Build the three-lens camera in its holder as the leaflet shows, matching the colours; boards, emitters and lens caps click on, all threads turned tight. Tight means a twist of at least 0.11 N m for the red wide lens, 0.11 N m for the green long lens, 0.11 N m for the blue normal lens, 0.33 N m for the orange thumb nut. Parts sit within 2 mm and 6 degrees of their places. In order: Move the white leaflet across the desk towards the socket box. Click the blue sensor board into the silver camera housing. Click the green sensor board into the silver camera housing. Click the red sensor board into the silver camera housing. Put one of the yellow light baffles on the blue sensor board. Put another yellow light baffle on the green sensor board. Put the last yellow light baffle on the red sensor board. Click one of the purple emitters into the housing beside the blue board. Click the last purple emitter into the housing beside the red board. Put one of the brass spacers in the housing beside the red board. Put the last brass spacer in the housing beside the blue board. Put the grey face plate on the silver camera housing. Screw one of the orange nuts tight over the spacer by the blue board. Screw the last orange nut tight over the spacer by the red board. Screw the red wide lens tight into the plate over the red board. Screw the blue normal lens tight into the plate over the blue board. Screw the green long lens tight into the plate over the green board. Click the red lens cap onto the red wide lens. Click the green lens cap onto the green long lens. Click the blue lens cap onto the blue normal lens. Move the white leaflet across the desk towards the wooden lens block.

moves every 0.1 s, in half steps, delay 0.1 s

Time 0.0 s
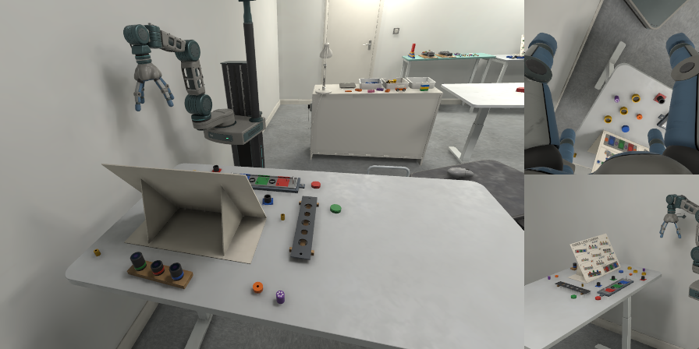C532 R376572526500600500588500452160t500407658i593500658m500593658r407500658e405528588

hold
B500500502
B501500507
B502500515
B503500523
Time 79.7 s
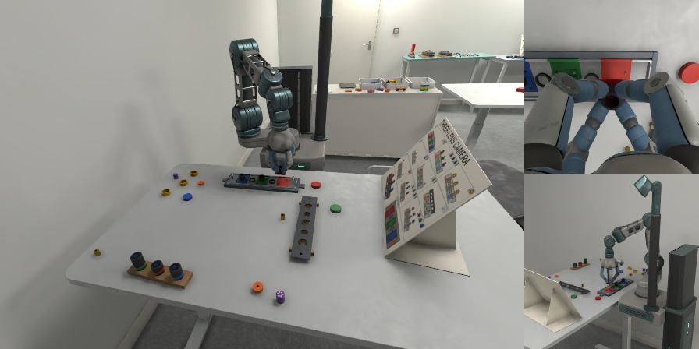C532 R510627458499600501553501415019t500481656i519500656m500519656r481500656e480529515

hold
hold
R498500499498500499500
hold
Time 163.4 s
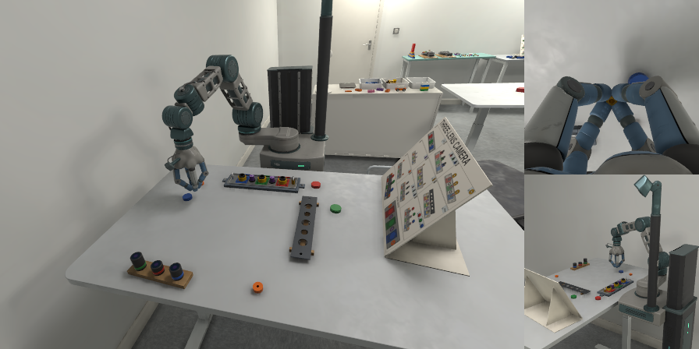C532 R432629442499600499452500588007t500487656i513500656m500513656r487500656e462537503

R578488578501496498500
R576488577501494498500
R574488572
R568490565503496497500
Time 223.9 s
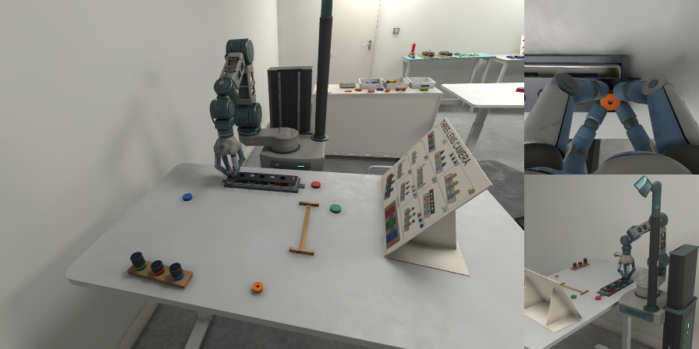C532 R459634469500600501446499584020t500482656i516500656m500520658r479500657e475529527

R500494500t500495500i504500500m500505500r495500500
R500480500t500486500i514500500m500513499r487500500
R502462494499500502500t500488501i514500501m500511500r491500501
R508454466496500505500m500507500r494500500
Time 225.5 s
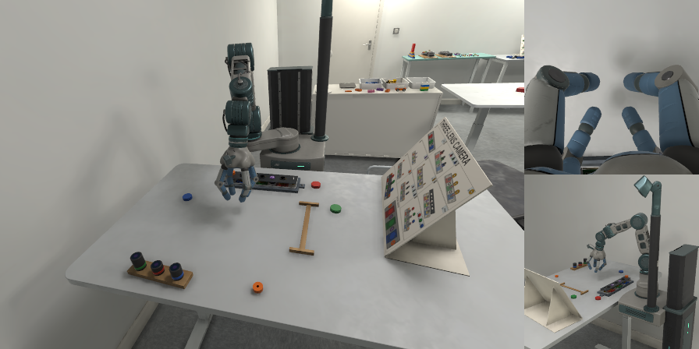C532 R472624411489596473444517581048t500467657i533500657m500533658r467500657e479531494

R523504393480496502500e512524436
R523504393480498502500
R521504394480498502500
R523504393482496501500
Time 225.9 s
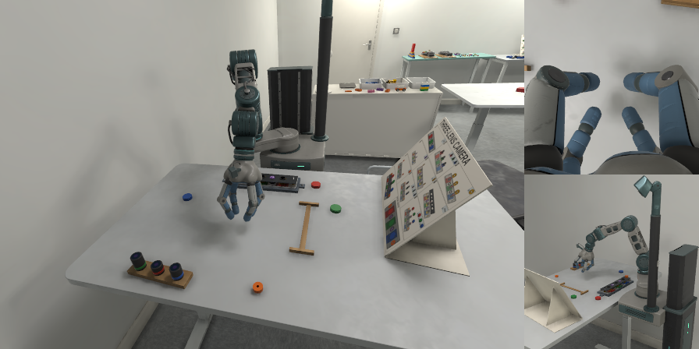C532 R477625388489591461442526577048t500467657i533500657m500533658r467500657e482536479

R522504394482496501500
R521504394480498500500
R521504394480498500500
R521504398482496501500
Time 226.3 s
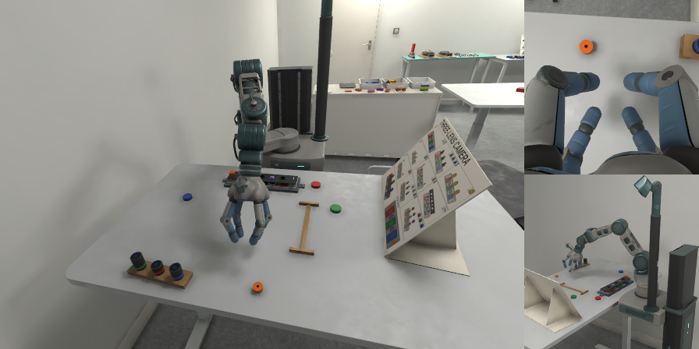C532 R482626365489586449441535572048t500467657i533500657m500533658r467500657e486542464

R518504406482496501500
R515504422484498502500
R510502439487498501500e508532466
R506500459
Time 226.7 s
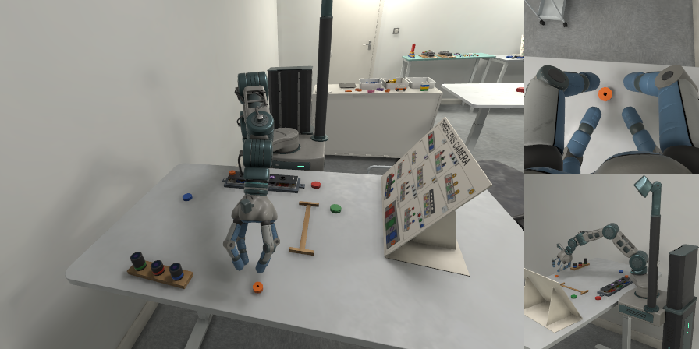C532 R487626345490579440439543567048t500467657i533500657m500533658r467500657e490550451

R501500477494500500500
R501500487
R502500496
hold
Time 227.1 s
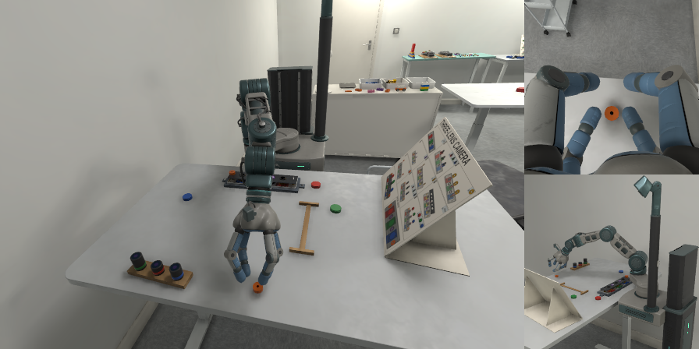C532 R488626338490577437439546565048t500467657i533500657m500533658r467500657e490553448

hold
hold
R500514500
R499530502
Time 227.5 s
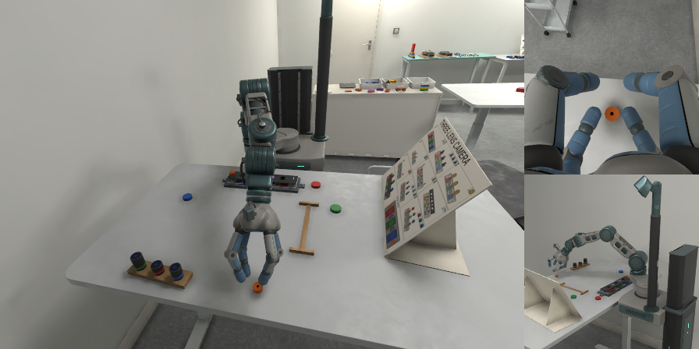C532 R488627338490577436439546564048t500467657i533500657m500533658r467500657e490553448

R499540502
R499542502
R500538500
R500532500
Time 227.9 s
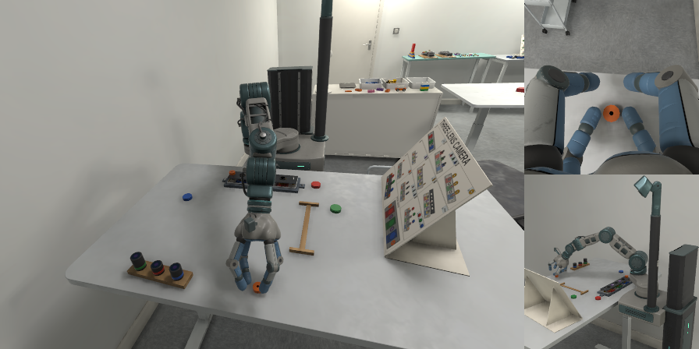C532 R488635339490577437439546565048t500467657i533500657m500533658r467500657e490556446

R500522500
R500516500
hold
hold
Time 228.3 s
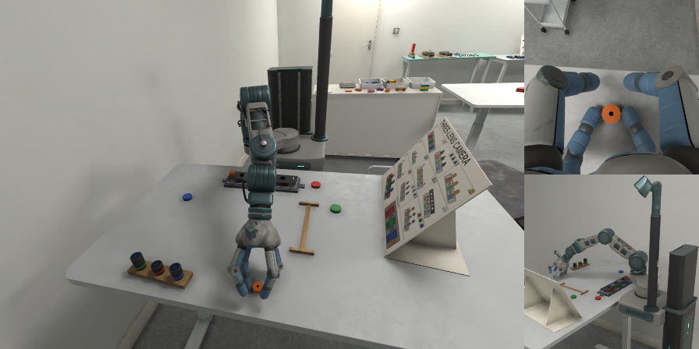C532 R488639338490576436439546564047t500467657i533500657m500533657r467500657e490558445

Rm500496501r504500501
hold
Rm500496501r504500501
R500502500m500496501r504500501
Rm500495500r504500500
Rm500493498r506500499
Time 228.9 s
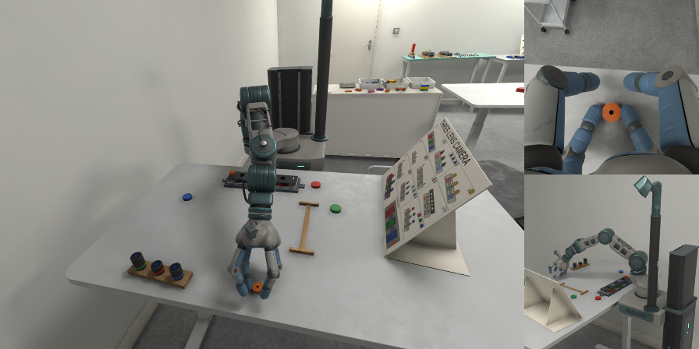C532 R488639339490577436439546565043t500467657i533500657m500529659r470500659e490558445

hold
Rm500498498r504500498
Rr503500498
hold
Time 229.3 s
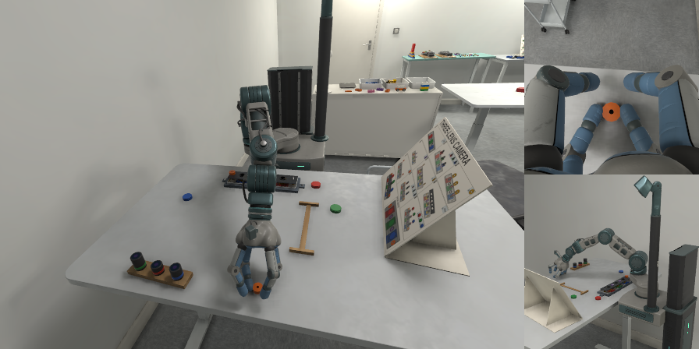C532 R488639339490577436439546564043t500467657i533500657m500528659r471500659e490558445

Rm500496498r503500499
Rm500494497
R499500502m500492497
R500494511
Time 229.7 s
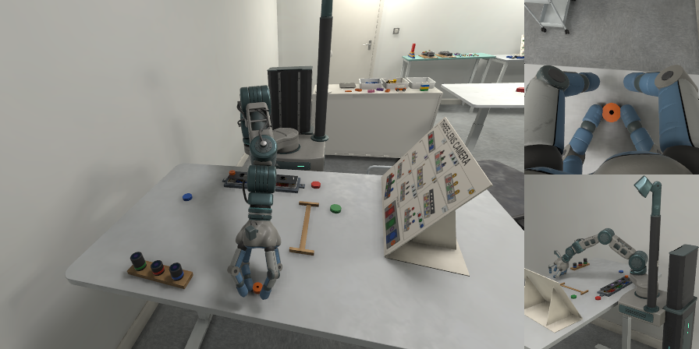C532 R488639339490577436439546565043t500467657i533500657m500529658r471500658e490558445

R501488524m500493498
R502488546
R503494564
R505500571
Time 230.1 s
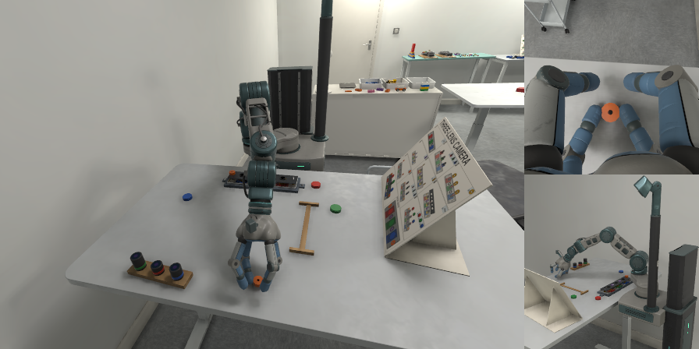C532 R488638344490576436439546564041t500467657i533500657m500527657r469500659e490554449

R505500565502502501500
R504504552
R504506538m500501501e497492527
R500510522r504500498
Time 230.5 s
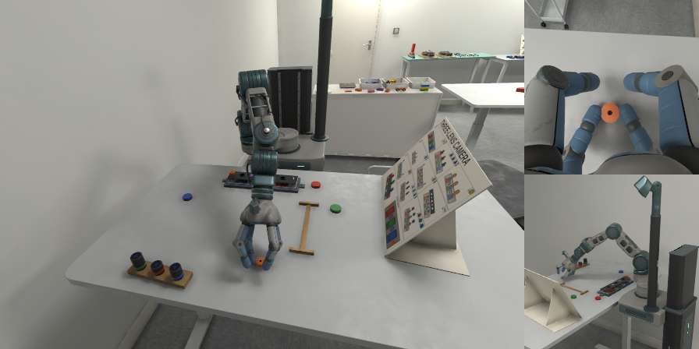C532 R489638358489576436439546565040t500467657i533500657m500526657r469500659e489548458

R499510508m500501501
Rm500499500r503500499
Rm500496499
Rm500495498r502500499
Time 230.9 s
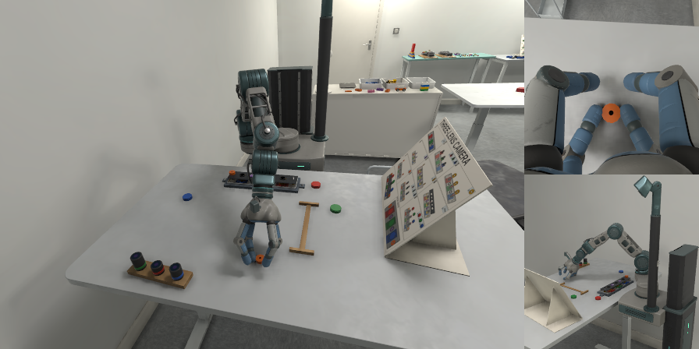C532 R489639360489577437439545565043t500467657i533500657m500528658r471500658e489548460

Rm500493497
Rm500493497
R500502500m500492497r503500499
Rm500494498r502500499
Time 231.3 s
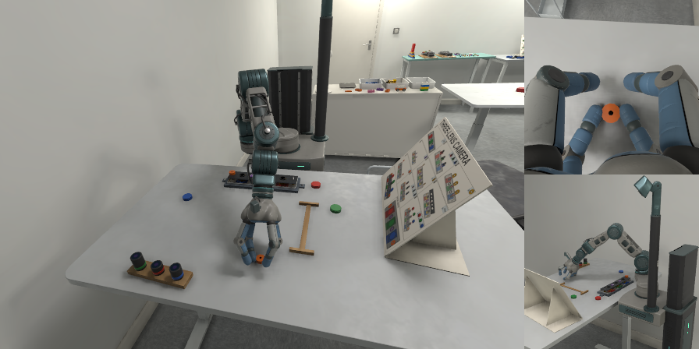C532 R489640360489577437439545565041t500467657i533500657m500527658r471500657e489548460

R500498500m500498500r501500500
R500496500t500499500i501500500m500502500r499500500
R500494500t500496500i504500500m500504500r497500500
R501492498t500498500i502500500r497500500
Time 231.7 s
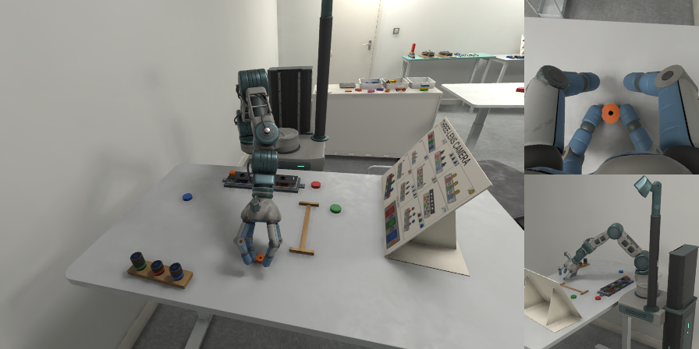C532 R489639361489577437439545565042t500467657i533500657m500528658r470500658e489548460

R500480500i501500500
R500466500499498502500i499500500m500506500r496500500
R500458500505488509500
R500460500510476517500i500500501
